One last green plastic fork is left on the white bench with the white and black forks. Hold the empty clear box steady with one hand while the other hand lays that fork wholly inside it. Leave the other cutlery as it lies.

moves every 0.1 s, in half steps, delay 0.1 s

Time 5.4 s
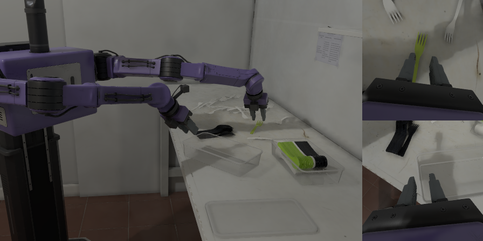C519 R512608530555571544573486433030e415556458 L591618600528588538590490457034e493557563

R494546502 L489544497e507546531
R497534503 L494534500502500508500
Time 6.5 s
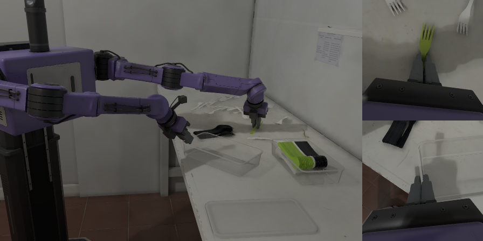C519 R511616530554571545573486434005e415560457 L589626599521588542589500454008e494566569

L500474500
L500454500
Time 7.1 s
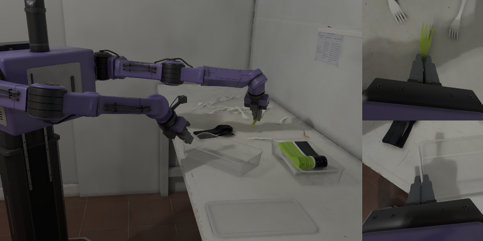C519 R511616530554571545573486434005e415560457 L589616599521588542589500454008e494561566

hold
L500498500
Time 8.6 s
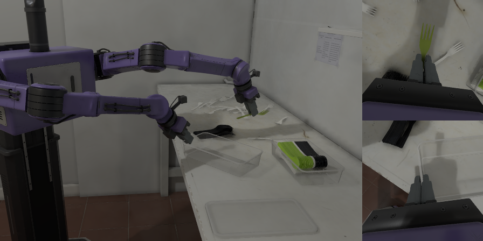C519 R511616530554571545573486434005e415560457 L578604574543588521545499411008e476541536

L456484408501564502500
L454486409501564502500e455428502
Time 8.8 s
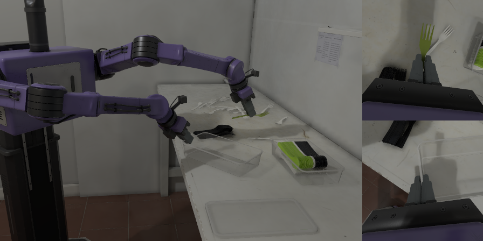C519 R511616530554571545573486434005e415560457 L574603566546588512525500403008e471535533

L454490409500564500500e463414525
L454492407500566500500e471412539
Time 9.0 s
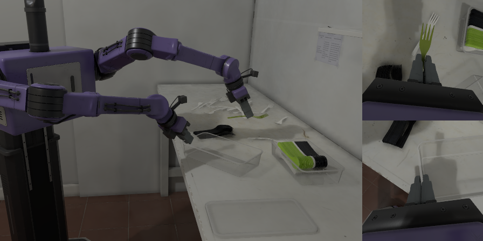C519 R511616530554571545573486434005e415561457 L570601557547588502505500400008e467529532

L453494405501566502500e477430537
L451496405501566502500e481450530
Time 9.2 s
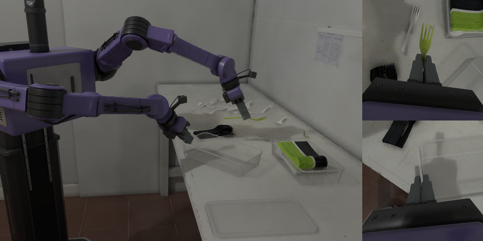C519 R511616530554571545573486434005e415561457 L566601551547588495489500401008e464521536

L451500405501564502500
L450504408498564501500
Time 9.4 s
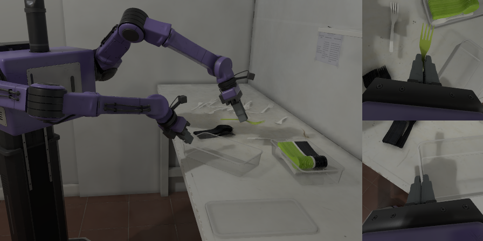C519 R511616530554571545573486433005e415561457 L561600540544588483463501407008e461516538

L450512410498564501500
L451522412498560501500
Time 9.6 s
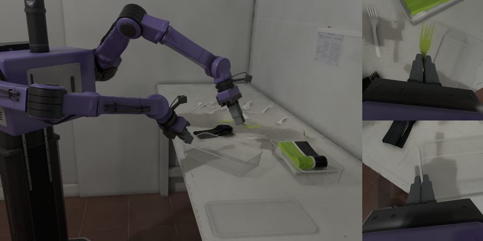C519 R511616530554571545573486434005e415561457 L556600531540588475445501417008e460513540

L454546417499540502500
L461568426
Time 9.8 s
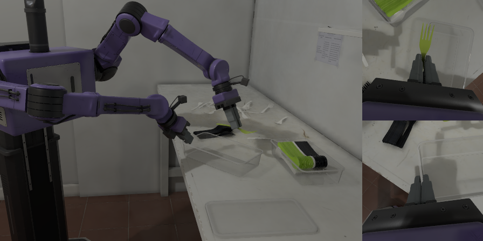C519 R511616530554571545573486433005e415561457 L551602522534588467429501430008e460511542

L474580451
L488578478500500500500
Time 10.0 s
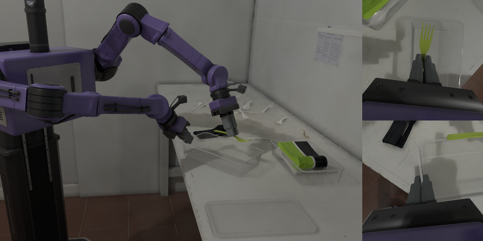C519 R511616530554571545573486433005e415561457 L548606517531588464424500435008e461513540

L498566499
L499556504
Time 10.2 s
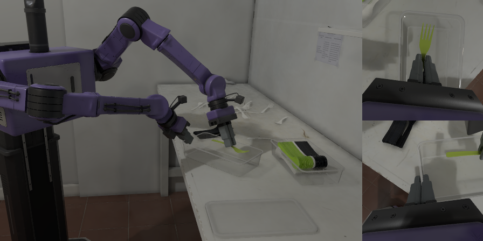C519 R511616530554571545573486433005e415561457 L546615512530588464424500435008e463516539

L501542502
L500532500
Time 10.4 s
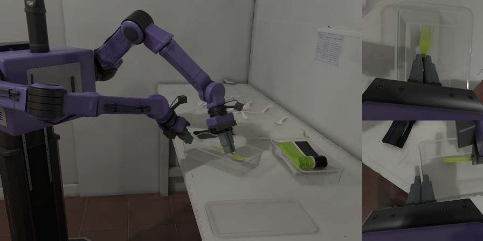C519 R511616530554571545573486433005e415561457 L546621513530588464424500436008e465518539

L500516500
hold
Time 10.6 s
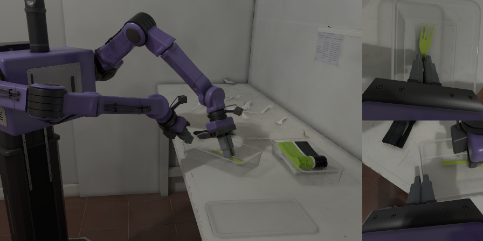C519 R511616530554571545573486434005e415561457 L546625513530588464424500435008e467520540

hold
hold
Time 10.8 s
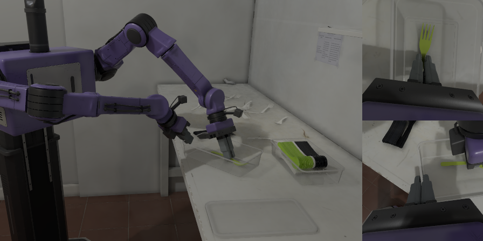C519 R511616530554571545573486433005e415561457 L546625513530588464424500435008e467520540

hold
L499500498500500500518
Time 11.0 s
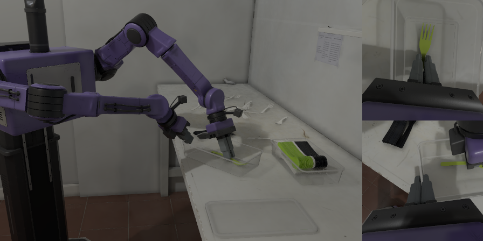C519 R511616530554571545573486433005e415561457 L546625513530588464424500435008e467520540

hold
hold
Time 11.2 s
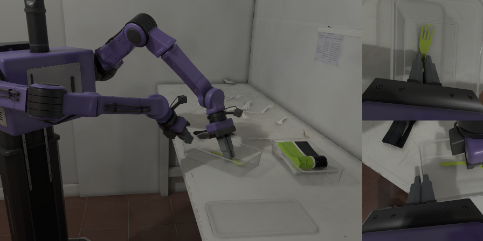C519 R511616530554571545573486433005e415561457 L546625513530588464424500435022e467520540

hold
L500498500
L500484500
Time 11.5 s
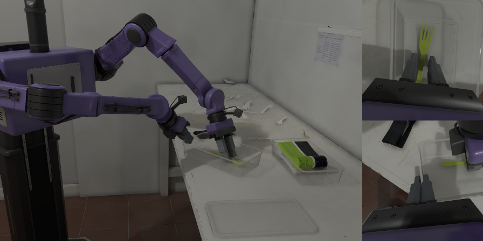C519 R511616530554571545573486433005e415561457 L546625512530588464424500435026e467520540

L501466502
L501442504
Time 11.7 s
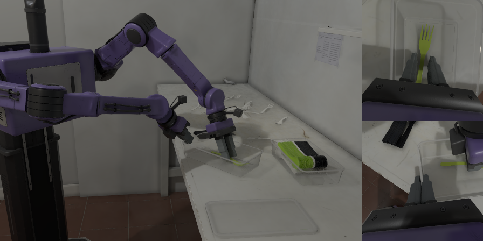C519 R511616530554571545573486433005e415561457 L546625512530588464424500435026e467520540

L502424508
L506410515
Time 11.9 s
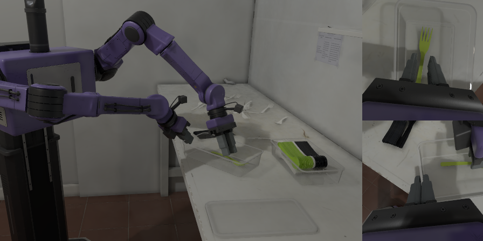C519 R511616530554571545573486434005e415561457 L546622513530588464424500435026e465518539

R500498500500500500527 L509406525500500500510
L513412534
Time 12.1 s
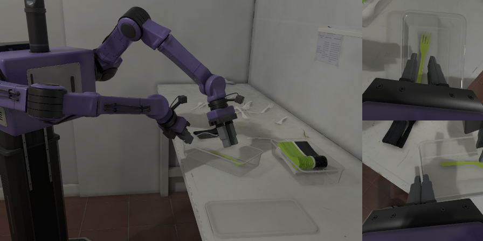C519 R511616530554571545573486434005e415561457 L547612514531588464424500435026e462515540

L517422539500500500503
L516440537
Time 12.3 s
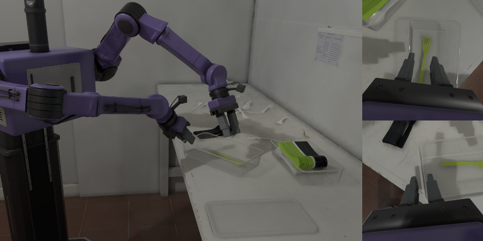C519 R511616530554571545573486434033e415561457 L548603517531588464424500435036e459511541

R500498500 L513460532
R496484501 L507480519
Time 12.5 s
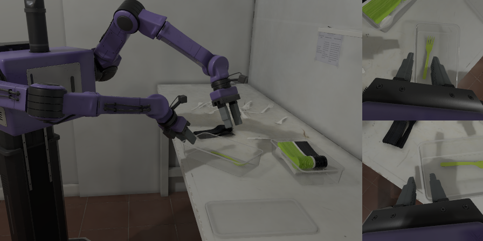C519 R511616530554571545573486434032e415561457 L549598520531588464424500435040e458509543

R491466498
R477444492
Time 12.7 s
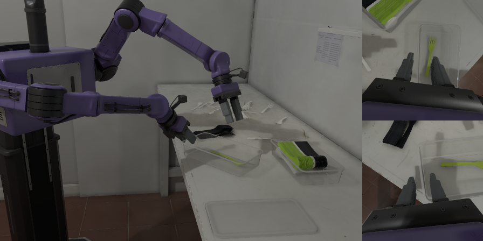C519 R511616530554571545573486434032e415560457 L550594523531588464424500435040e458508544

R464428481500500500505 L499498498
R448426471
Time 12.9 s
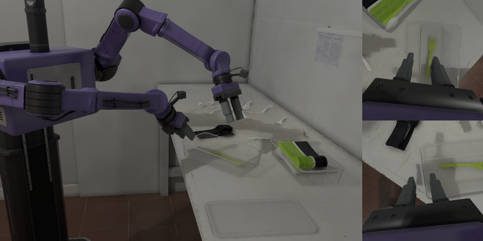C519 R510611530554571545573486433032e414557455 L550594523530588464424500435040e458508544

R442432464500500500505
R450446468
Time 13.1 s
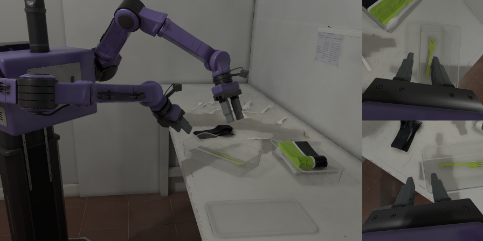C519 R505604527554571545573486433037e411552450 L550594523530588464424500435040e458508544

R465460477
R480478489
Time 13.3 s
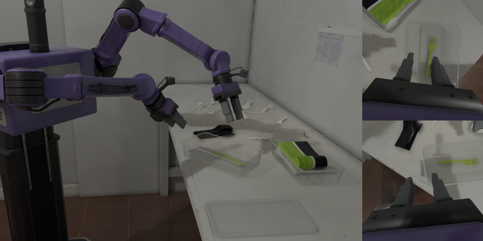C519 R501599525554571545573486433041e407548445 L550594523531588464424500435040e458508544

R493490496
hold
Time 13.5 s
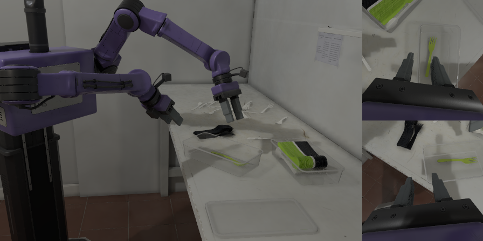C519 R498596523554571545573486433041e405546443 L550594523531588464424500435040e458508544

hold
hold
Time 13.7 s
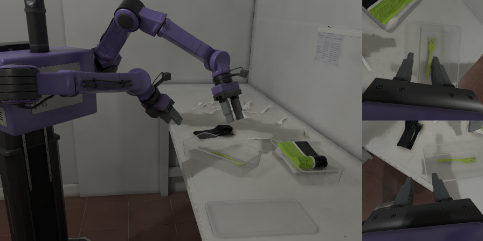C519 R497595523554571545573486433041e405546443 L550594523531588464424500435040e458508544

hold
hold
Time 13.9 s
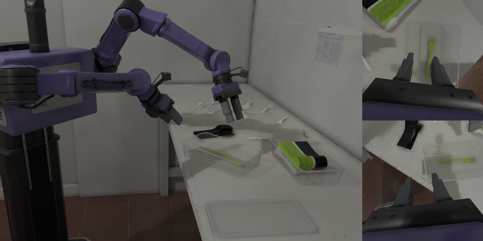C519 R498595523554571545573486433041e405546443 L550594523531588464424500435040e458508544

hold
hold
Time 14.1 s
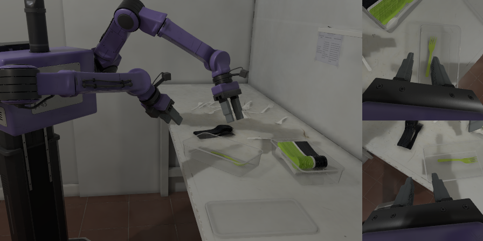C519 R497595523554571545573486433041e405546443 L550594523531588464424500435040e458508544

hold
hold
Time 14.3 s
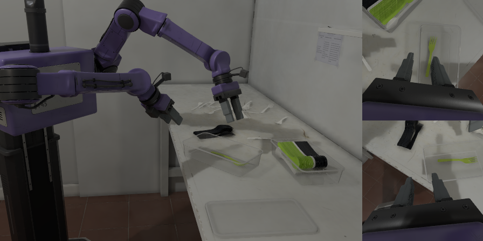C519 R498595523554571545573486433041e405546443 L550594523531588464424500435040e458508544

done
